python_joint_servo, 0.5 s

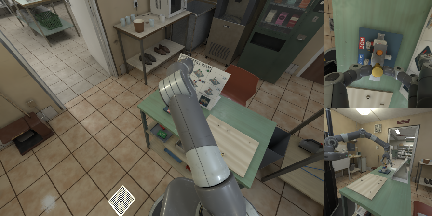R joints -40 62 -39 70 19 73 -3, 708 222 119, 0 0 -100, 94 -34 0, 20, tips 0 -24 157, 30 103 173, 0 19 160, -30 99 174. Torso joints 875. Base. Camera 14 176 878, 61 16 -78, 25 -97 0
arm.servo_j([-0.701, 1.078, -0.684, 1.217, 0.337, 1.266, -0.049])
arm.gripper.move(0.020)
arm.move_thumb(0.000, -0.024, 0.157)
arm.move_index(0.030, 0.103, 0.173)
arm.move_middle(0.000, 0.019, 0.160)
arm.move_ring(-0.030, 0.099, 0.174)
torso.move(0.875)
base.move(0.000, 0.000, 0.000)

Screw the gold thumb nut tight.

arm.servo_j([-0.817, 1.180, -0.942, 1.232, 0.553, 1.387, 0.923])
arm.gripper.move(0.005)
arm.move_thumb(0.000, -0.017, 0.154)
arm.move_index(0.030, 0.100, 0.174)
arm.move_middle(0.000, 0.008, 0.154)
arm.move_ring(-0.030, 0.096, 0.176)
